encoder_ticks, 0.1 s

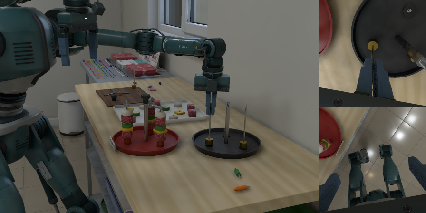R joints 116 29 -85 110 -62 98 -95, 346 -69 333, 0 0 -100, 0 -100 0, 110. L joints 83 23 -76 46 -103 93 130, 627 238 132, 0 0 -100, 95 32 0, 4. Torso joints 386. Base. Camera 967 -852 499, -42 86 -30, 90 44 0
3373,2377,1086,3303,1347,3167,963,110,2987,2309,1184,2572,880,3106,3533,4,386,0,0,2048

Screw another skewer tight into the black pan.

3373,2378,1086,3304,1347,3167,964,110,2991,2314,1170,2582,889,3099,3238,0,386,0,0,2048
